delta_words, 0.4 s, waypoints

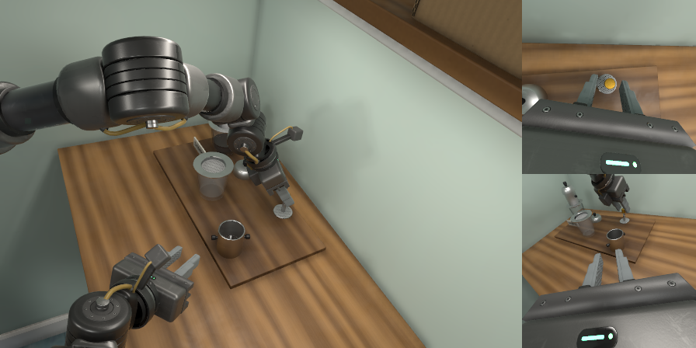R -57 573 428, 39 36 85, 91 0 -42, 24. L 138 637 678, 51 85 12, 23 0 -97, 40. Camera 710, 8 65 75, 99 -13 0

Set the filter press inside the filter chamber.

R right 0 L right 1 near 1 tipaway 0 close 32
